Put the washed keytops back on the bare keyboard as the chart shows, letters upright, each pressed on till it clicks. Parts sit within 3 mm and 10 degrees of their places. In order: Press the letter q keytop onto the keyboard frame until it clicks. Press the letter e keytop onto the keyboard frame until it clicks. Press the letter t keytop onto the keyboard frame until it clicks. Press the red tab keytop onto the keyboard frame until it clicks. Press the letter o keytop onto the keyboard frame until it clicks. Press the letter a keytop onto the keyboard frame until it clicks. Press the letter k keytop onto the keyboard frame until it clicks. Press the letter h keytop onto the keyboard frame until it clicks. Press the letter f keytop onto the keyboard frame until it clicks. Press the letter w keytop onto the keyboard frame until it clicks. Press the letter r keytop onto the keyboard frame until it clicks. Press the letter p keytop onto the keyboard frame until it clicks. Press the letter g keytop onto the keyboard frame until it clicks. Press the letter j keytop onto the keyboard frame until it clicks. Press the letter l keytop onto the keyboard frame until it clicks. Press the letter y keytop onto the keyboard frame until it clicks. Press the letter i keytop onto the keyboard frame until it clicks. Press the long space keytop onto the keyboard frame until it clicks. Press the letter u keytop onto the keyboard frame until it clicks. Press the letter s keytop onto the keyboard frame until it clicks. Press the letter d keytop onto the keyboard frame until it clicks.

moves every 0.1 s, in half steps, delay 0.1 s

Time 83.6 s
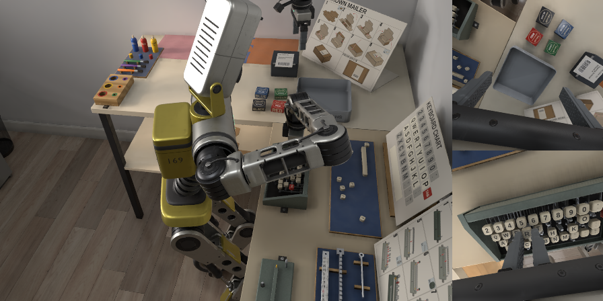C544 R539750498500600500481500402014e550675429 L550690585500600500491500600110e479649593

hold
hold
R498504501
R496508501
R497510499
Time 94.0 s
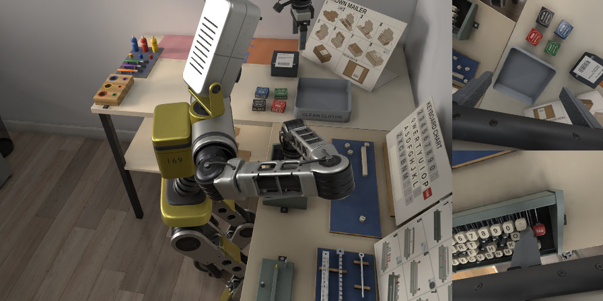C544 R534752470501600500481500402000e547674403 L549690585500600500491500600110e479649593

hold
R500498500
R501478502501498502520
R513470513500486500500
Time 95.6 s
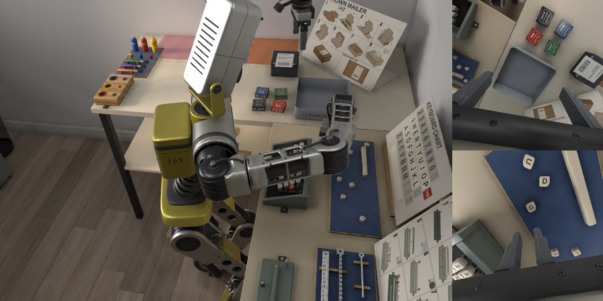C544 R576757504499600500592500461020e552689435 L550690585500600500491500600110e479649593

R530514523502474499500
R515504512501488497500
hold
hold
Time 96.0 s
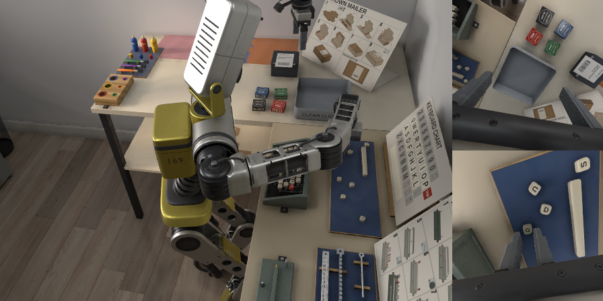C544 R581760509500600500597500477020e551694444 L550690585500600500491500600110e479649593

R502500499500500500500
hold
hold
R500514500
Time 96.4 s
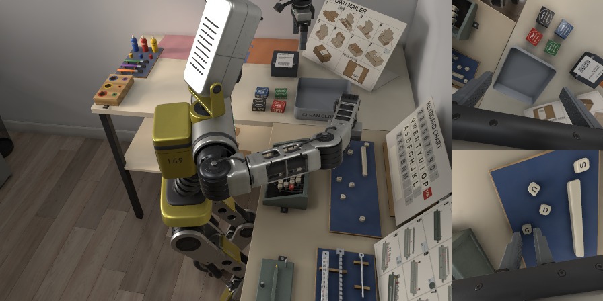C544 R581760509500600500597500477020e551694444 L550690585500600500491500600110e479649593

R500526500500502500500
R500522500
R500508500500502500480
hold
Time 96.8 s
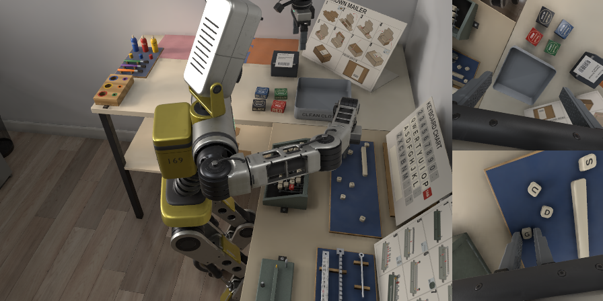C544 R581764509500600500597500476020e551696445 L550690585500600500491500600110e479649593

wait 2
R500498500
R500484500
R497470499500502500500
R482466495500514500500
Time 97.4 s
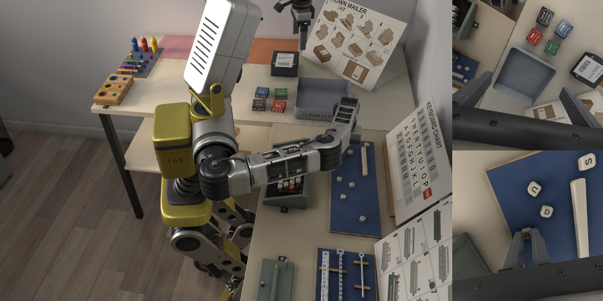C544 R581763509500600500597500476014e551695444 L550690585500600500491500600110e479649593

R463466488500532500500
R441444479500554500500
R422424473500572500500
R407440468500586500500e497436449
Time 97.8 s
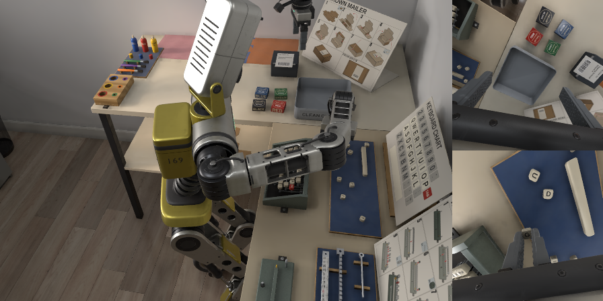C544 R574754506500600500589500455014e552688438 L550690585500600500491500600110e479650593

R399470467501592502500
R393490465499596503500
R393498465499598503500
R403506466499590503500
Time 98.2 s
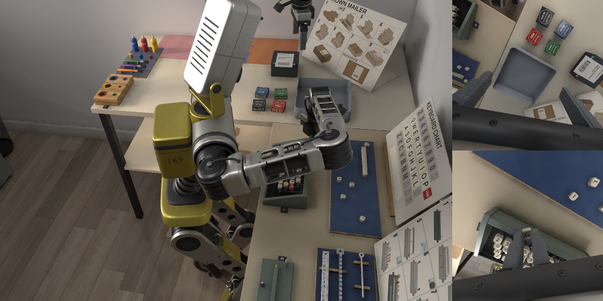C544 R553745499501600500543500410014e551677428 L550690585500600500491500600110e479649593

R418512470499576503500
R442516481499554503500
R462518489500536500500
R482524495500518500500
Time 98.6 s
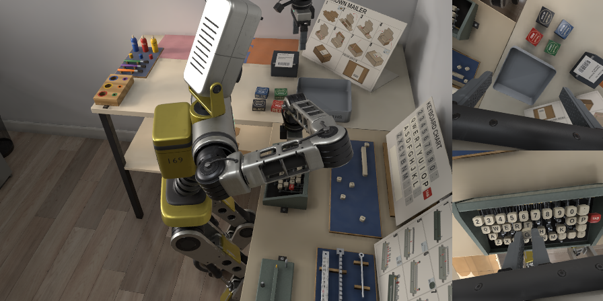C544 R536747493500600500490500401014e550672426 L550690585500600500491500600110e479649593

R494530499
R500524500
hold
hold
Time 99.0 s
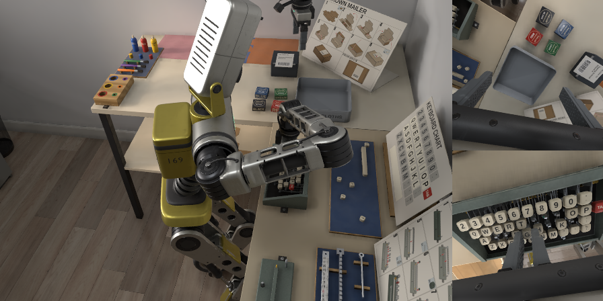C544 R533752493500600500481500402014e550674427 L550690585500600500491500600110e479649593

hold
R497504499
R496508501
R497510499
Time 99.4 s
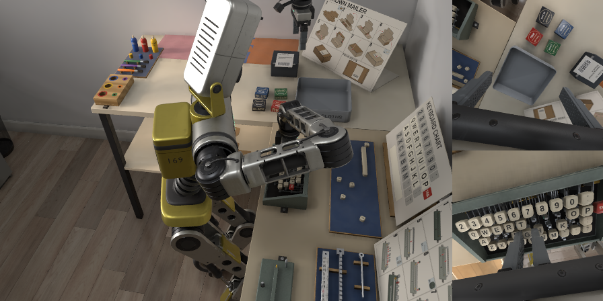C544 R533753493500600500482500402014e550674427 L550690585500600500491500600110e479649593

R500510500
hold
hold
hold
R500506500500500500510
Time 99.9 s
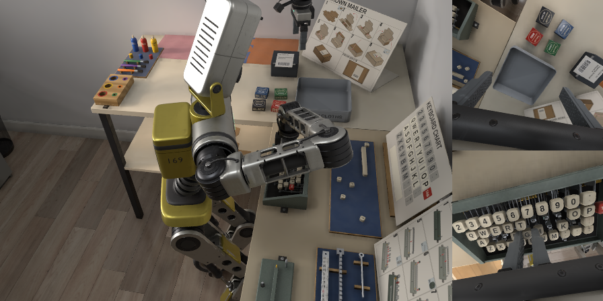C544 R533754493500600500482500402014e550675427 L550690585500600500491500600110e479649593

R500506500500500500505
R500506500
hold
R500502500
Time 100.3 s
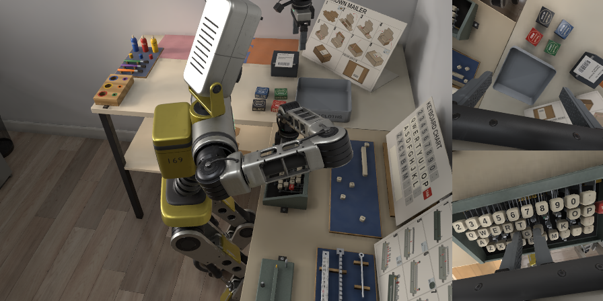C544 R533754493500600500482500402019e550675427 L550690585500600500491500600110e479649593

R500494500
R500490500
hold
R500496500
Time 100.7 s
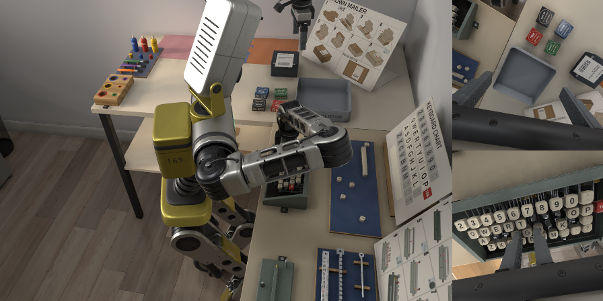C544 R533753493500600500482500402019e550674427 L550690585500600500491500600110e479649593

R500498500500500500481
hold
hold
hold
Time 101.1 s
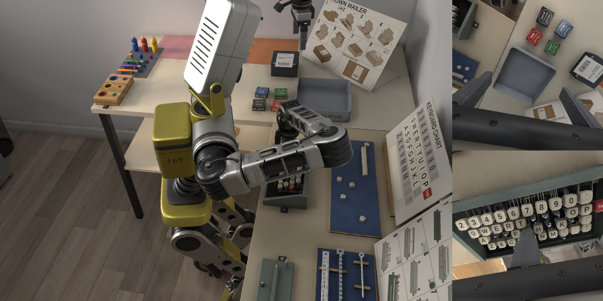C544 R533752493500600500482500402000e550674427 L550690585500600500491500600110e479649593

R500504500
R500518500
R500530500
R500524500
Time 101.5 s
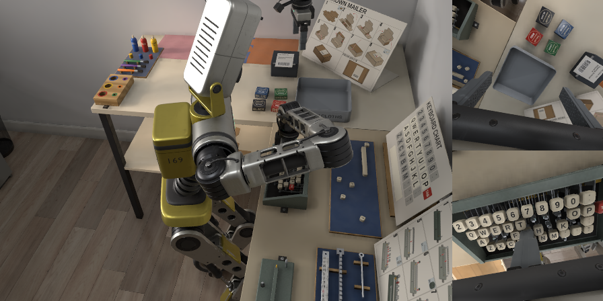C544 R533754493501600500482500402000e550675427 L550690585500600500491500600110e479649593

hold
hold
hold
R500498500
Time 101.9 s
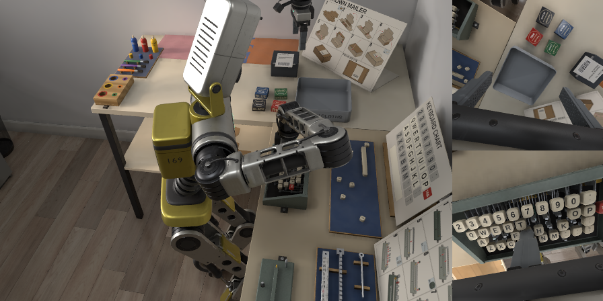C544 R533754493501600500482500402000e550675427 L549690585500600500491500600110e479649593

R503478498499500503520
R517466489501502502500
R531470477500504500500
R554480462500508500500
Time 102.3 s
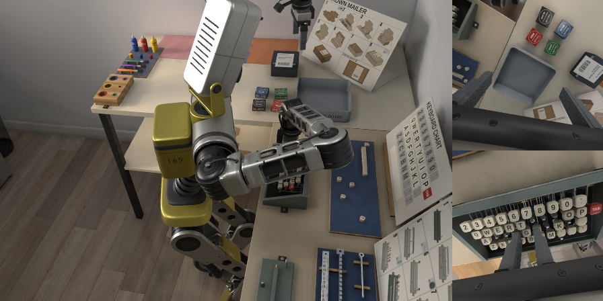C544 R535750491500600500481500402020e550673425 L550690585500600500491500600110e479649593

R574488449500508500500e493494435
R586494438500510500500
R592502432500512500500
R595522430500512500500
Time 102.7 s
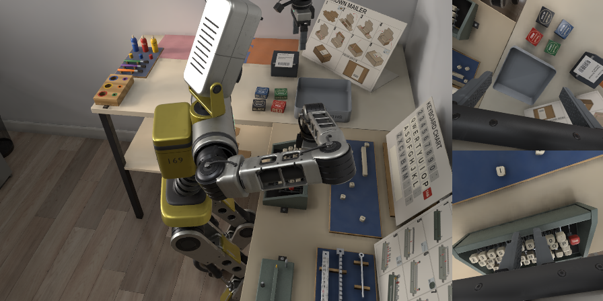C544 R551747480500600500474500403020e549672412 L550690585500600500491500600110e479649593

R595542430500510500500
R586556438499510498500
R571558448499508498500
R549540465499506498500
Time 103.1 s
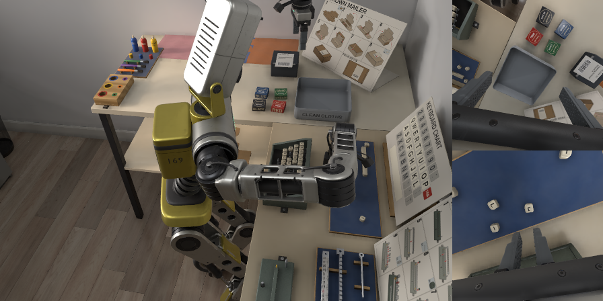C544 R570757466500600500467500406020e548679401 L550690585500600500491500600110e479649593

R532518479
R515506490
R505502497500502500500
hold
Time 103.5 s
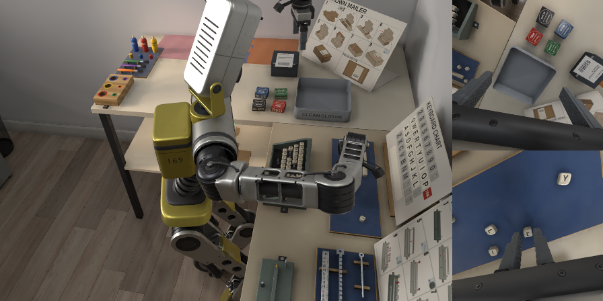C544 R576760462500600500465500406020e548683399 L550690585500600500491500600110e479649593

hold
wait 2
R498514501
R498526501
R500522500
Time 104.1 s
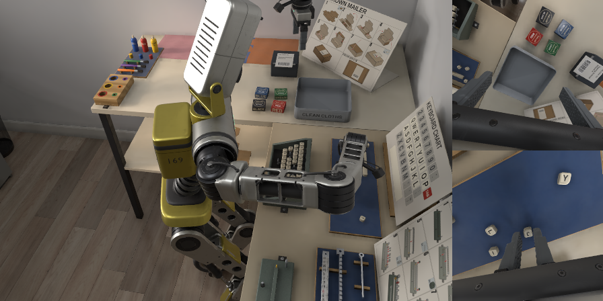C544 R576761462500600500464500407020e548684399 L550690585500600500491500600110e479649593

R503508501502500499480
hold
R500500500500500500500
hold
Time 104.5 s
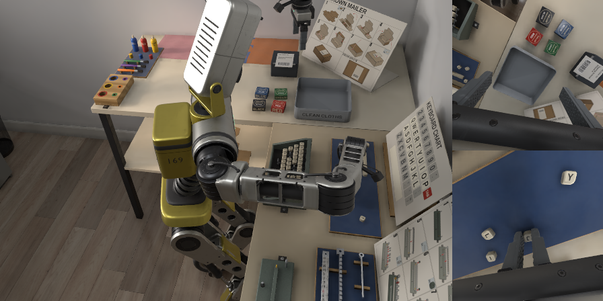C544 R576764462500600500464500407014e548685399 L550690585500600500491500600110e479649593

R498498501
R500484500
R498472501500498500500
R492474503500484500500
R486482507500468500500
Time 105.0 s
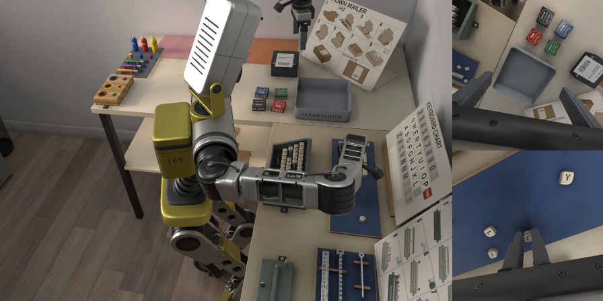C544 R576762462500600500464500407014e548684399 L550690585500600500491500600110e479649593

R474482512500446500500
R465474516500428500500e498482504
R458462520500414500500
R455454523500406500500
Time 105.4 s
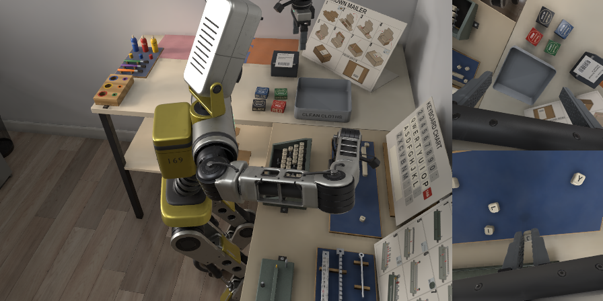C544 R571757464500600500501500400014e547681399 L550690585500600500491500600110e479649593

R455454523498402501500
R455460523498402501500
R454474521500402500500
R454488521500402500500e502494511
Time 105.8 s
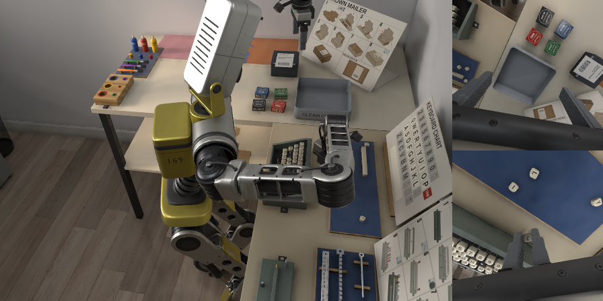C544 R561747469500600500566500425014e547677400 L550690585500600500491500600110e479649593

R454496521501402502500
R453498524499402503500
R455500523500402500500
R455502523500402500500
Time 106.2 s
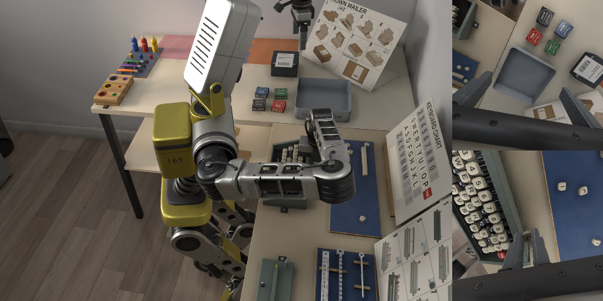C544 R551745474500600500599500487014e548677403 L550690585500600500491500600110e479649593

R454500521500402500500e507502524
R454500521500402500500e506500527
R453504524501402502500e507506529
R455508523501404502500
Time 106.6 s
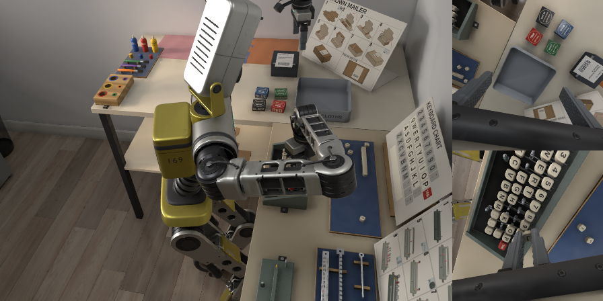C544 R541745478501600500583499556014e549678408 L550690585500600500491500600110e479649593

R460512519500414500500
R467512515500426500500
R476512511500448500500
R486512507500468500500
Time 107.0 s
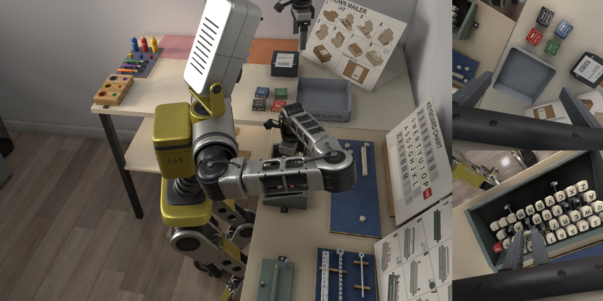C544 R533748483500600500533500594014e551681414 L550690585500600500491500600110e479649593

R493520504500486500500
R498528501
R500520500500500500500
hold
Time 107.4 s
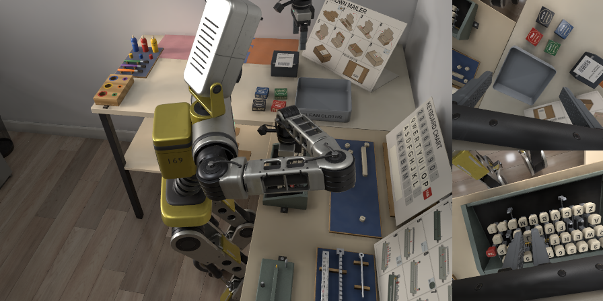C544 R531752484500600500519500598014e552684416 L550690585500600500491500600110e479649593

hold
R503504498
R506508498
R504510499
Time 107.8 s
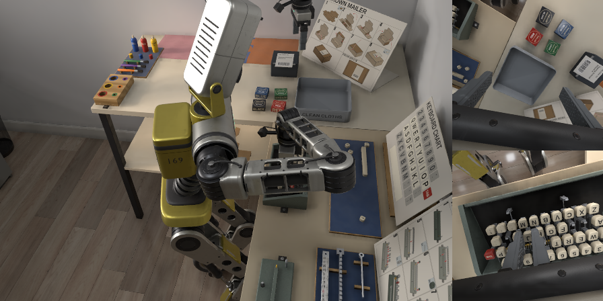C544 R531753484500600500518500598014e552684416 L550690585500600500491500600110e479649593

R500508500
R500508500
hold
hold
R500506500500500500510
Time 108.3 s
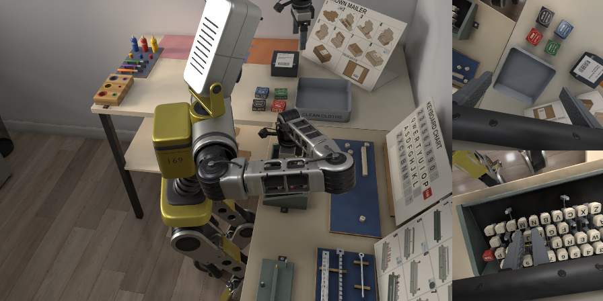C544 R531754484500600500519500598014e552685416 L550690585500600500491500600110e479649593

R500506500500500500505
hold
hold
R500502500
R500494500
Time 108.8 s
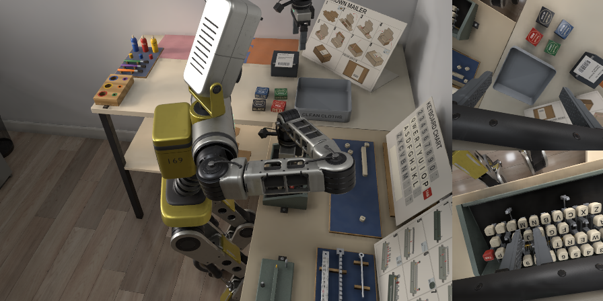C544 R531754484500600500518500598019e552685416 L550690585500600500491500600110e479650593

R500490500
hold
R500496500
R500498500500500500481
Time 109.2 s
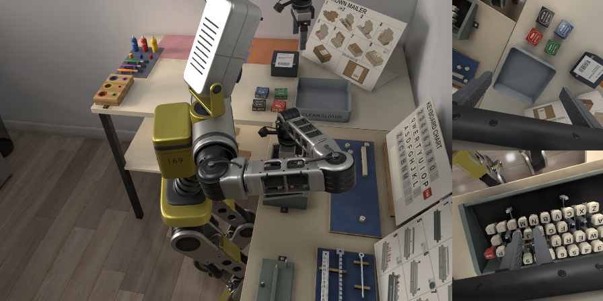C544 R531753484500600500519500598019e552684416 L550690585500600500491500600110e479650593

hold
hold
hold
R500504500
R500518500
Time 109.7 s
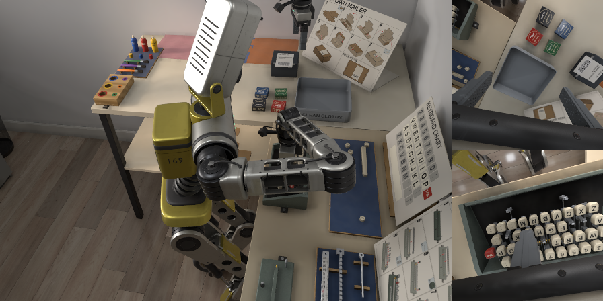C544 R531752484500600500519500598000e552684416 L550690585500600500491500600110e479649593

R500530500
R500524500
hold
hold
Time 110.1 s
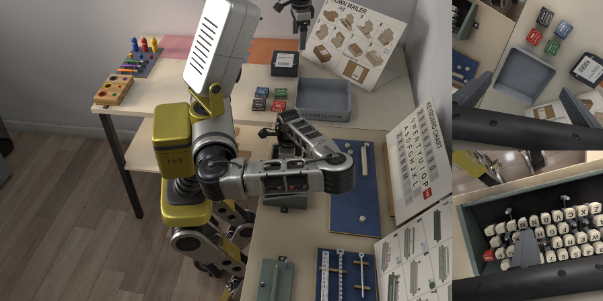C544 R531754483501600500519499598000e552685416 L549690585500600500491500600110e479649593

hold
hold
R500500500
R503478501499502503520e496478498
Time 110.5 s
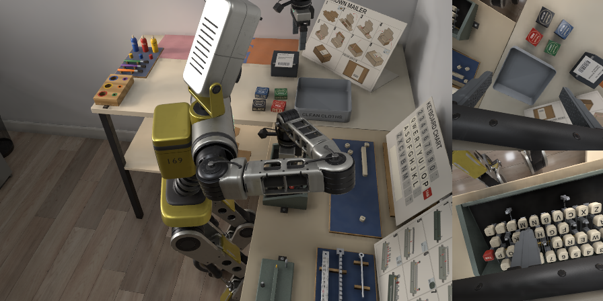C544 R531754483501600500518500598000e552685416 L549690585500600500491500600110e479650593

R518466498500514500500e495474489
R540468495502532499500
R568480491500554500500
R592490487500572500500
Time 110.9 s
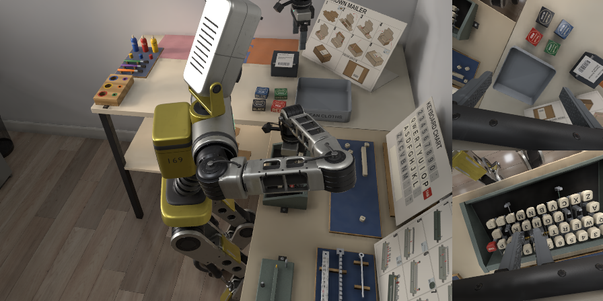C544 R535749483500600500529500596020e551682414 L550690585500600500491500600110e479649593

R607496484500584500500
R618504482500592500500
R620526482500596500500
R618550482500594500500e506524508
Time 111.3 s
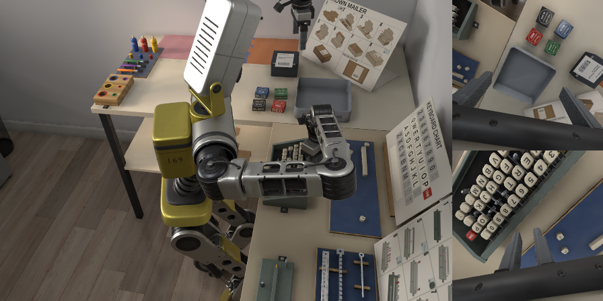C544 R557748480500600500578500563020e551682409 L550690585500600500491500600110e479649593

R606560482499584498500
R590552488501570497500
R562534492501548497500
R538516496501530497500
